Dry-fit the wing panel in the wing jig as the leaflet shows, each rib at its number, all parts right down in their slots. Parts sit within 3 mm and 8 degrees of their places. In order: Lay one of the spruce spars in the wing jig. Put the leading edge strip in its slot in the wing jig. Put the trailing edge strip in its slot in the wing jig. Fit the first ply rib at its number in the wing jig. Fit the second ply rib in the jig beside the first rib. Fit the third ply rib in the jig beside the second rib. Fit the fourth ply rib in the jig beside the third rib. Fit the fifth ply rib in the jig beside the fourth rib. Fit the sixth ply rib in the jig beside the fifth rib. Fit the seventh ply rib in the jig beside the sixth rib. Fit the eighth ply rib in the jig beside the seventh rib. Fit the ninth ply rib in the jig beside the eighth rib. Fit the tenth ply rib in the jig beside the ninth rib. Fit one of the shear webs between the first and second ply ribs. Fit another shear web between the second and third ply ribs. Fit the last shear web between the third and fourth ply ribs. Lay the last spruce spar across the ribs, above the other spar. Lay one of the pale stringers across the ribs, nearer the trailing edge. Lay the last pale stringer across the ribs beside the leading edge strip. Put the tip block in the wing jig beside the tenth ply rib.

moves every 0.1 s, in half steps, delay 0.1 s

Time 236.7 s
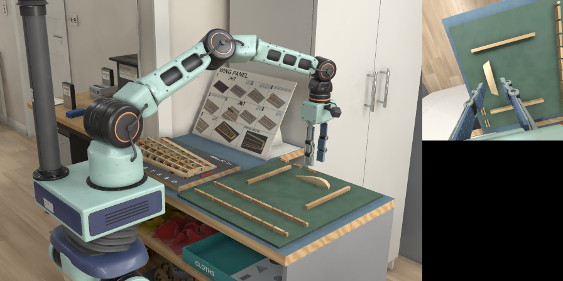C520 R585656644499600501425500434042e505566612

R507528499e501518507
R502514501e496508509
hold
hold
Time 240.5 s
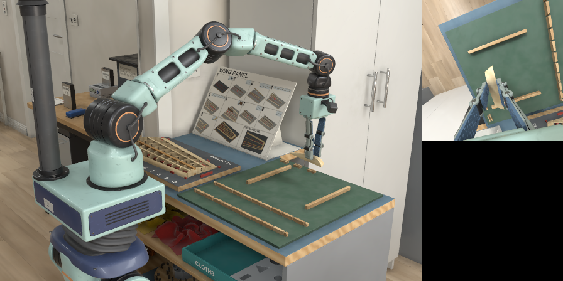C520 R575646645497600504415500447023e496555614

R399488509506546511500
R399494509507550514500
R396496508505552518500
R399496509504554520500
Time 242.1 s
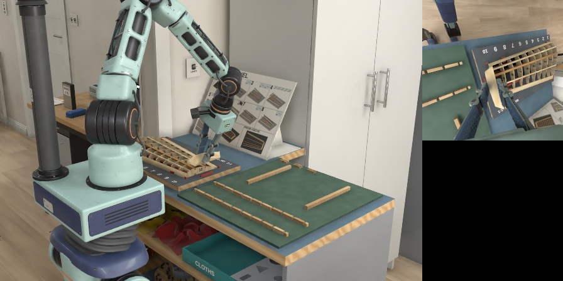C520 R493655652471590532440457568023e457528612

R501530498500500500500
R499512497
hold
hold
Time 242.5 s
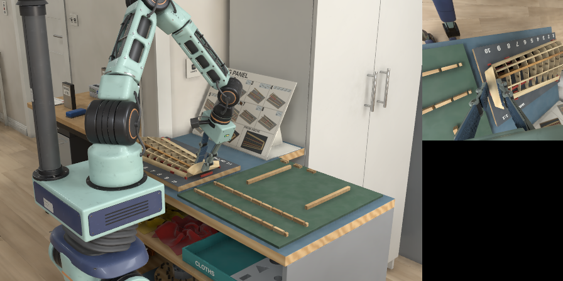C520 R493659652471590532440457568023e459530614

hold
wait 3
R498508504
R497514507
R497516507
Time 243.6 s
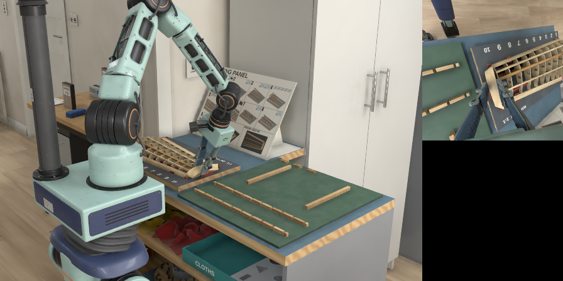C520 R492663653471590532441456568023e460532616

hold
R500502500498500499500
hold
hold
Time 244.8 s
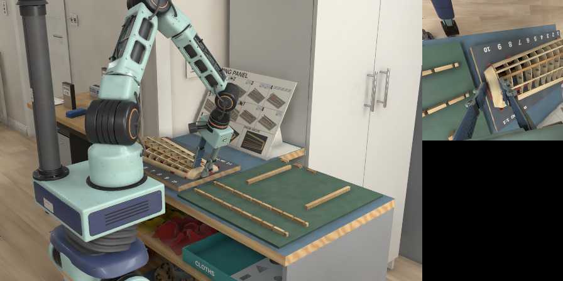C520 R492664653471590532440457568035e459532616

hold
hold
R504486495
R509470491
R507450485495500496500e469472475
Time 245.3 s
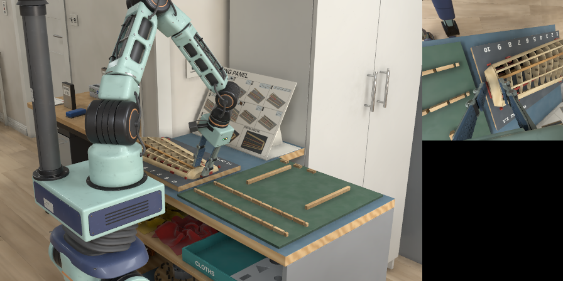C520 R493660653472590532440457568035e459530614

R502436481487500490540
R495426482481500483540
R490426482477500479540
R486426483474500480540
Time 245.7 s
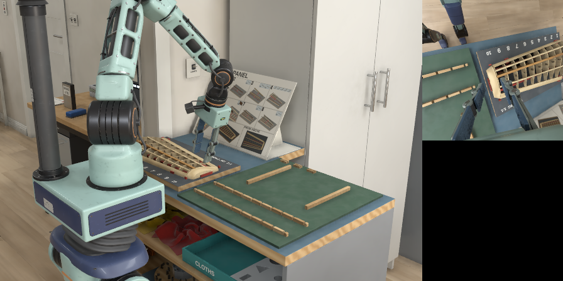C520 R492645648483596520436473572057e445520604

R484428486474500480540e429476459
R488436488478500481540e440486468
R490448489481500485540
R494464493485500489539
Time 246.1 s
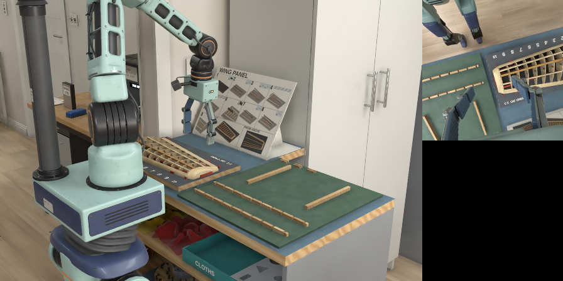C520 R489631645496600505434494575113e433516595

R497480497493500492500
R499492497495500496500
hold
hold
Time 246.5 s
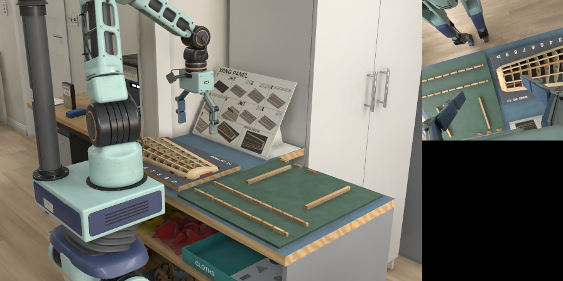C520 R489628644500600501434500575138e430516594

R499500502
hold
hold
hold
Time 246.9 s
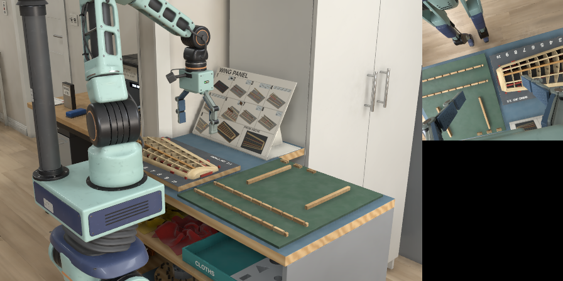C520 R489628645500600500434500575138e430516595

hold
hold
hold
hold
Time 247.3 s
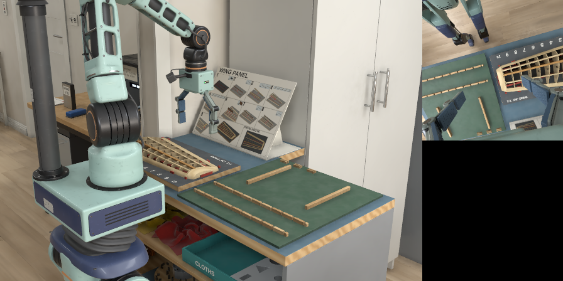C520 R489628645500600500434500575138e430516595

done
